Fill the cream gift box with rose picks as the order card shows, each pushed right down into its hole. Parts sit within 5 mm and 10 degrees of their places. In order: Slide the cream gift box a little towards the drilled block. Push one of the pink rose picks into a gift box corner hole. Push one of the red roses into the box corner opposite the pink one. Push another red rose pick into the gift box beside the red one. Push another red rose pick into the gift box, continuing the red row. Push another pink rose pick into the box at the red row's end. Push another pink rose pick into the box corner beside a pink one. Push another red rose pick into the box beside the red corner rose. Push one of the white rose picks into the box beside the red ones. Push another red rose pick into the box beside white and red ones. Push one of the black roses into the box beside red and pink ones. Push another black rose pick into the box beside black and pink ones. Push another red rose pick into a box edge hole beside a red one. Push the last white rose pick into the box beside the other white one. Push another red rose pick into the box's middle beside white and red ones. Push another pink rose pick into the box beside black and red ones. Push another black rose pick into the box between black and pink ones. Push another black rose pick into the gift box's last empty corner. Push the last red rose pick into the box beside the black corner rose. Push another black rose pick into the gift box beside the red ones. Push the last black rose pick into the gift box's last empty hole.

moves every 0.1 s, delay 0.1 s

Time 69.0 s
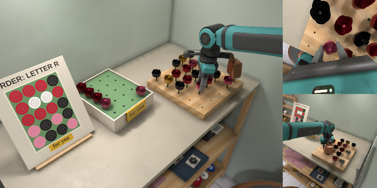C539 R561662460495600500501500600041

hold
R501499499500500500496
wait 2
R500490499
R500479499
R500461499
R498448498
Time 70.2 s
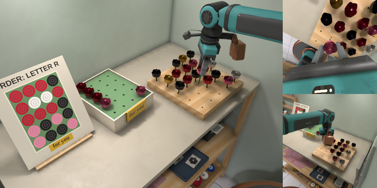C539 R557639458495600500501500600041

R444479474500498499500
R439490472
R437496471499498500500
R438499470499498500500
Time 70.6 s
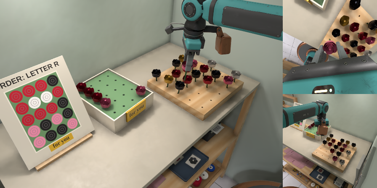C539 R539631451497600501500499600041

R437499470499497499500
R437500471
R437500471500498499500
R437499471500498500500
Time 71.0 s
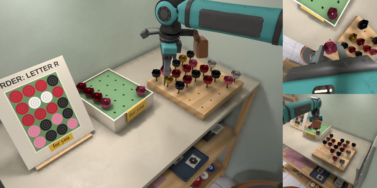C539 R515631440499600500497500600041

R438499470500498500500
R438499470500498500500
R438500471500498500500
R438500471499498500500
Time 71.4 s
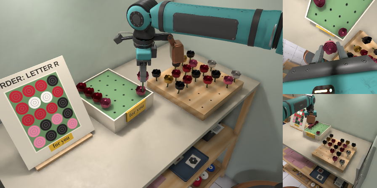C539 R493631431500600501495499600041

R441506473
R448512476
R463518483500500500500
R479519490
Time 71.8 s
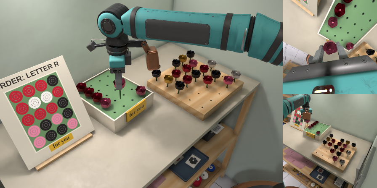C539 R474635423500600500494500600041

R492514495
hold
hold
hold
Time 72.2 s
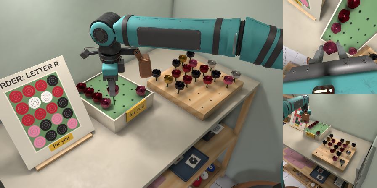C539 R472639422500600500494500600041

hold
hold
hold
R502498501
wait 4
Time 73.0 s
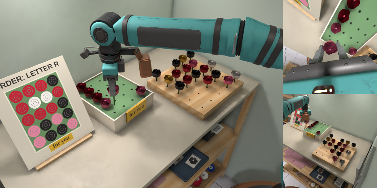C539 R472639422500600500494500600041

R501506500
R501514500
R501522500
R501526500
R502529500
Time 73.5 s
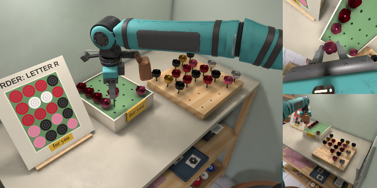C539 R472644422500600500494500600041

R502531500
R502532500
R502531500
R501525500
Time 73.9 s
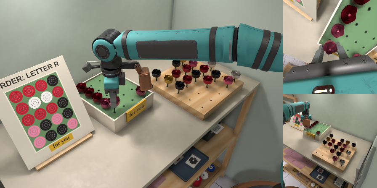C539 R472653422500600500494500600041

R501519500
R501510500
hold
hold
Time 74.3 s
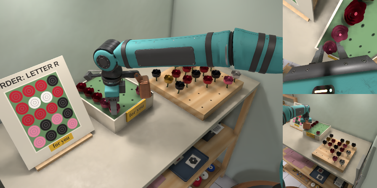C539 R472661422500600500494500600041

R502501500500500500515
hold
hold
hold
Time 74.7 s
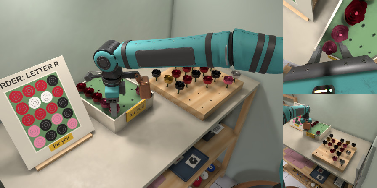C539 R472662422500600500494500600056

hold
hold
R501488500
R502478500
R505466502
